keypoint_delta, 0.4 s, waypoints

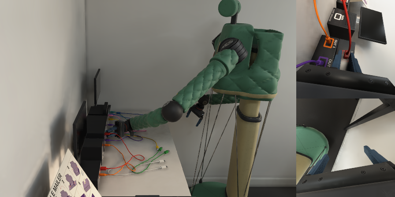R 404 894 2238, -31 93 19, -61 -34 72, 110. L -218 792 1705, -66 1 -75, -1 -100 -1, 24. Base. Camera 889, 1 31 95, 100 -4 0

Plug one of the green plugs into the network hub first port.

R501500500499500500499500500 L516496517500502499500502500 B500500500
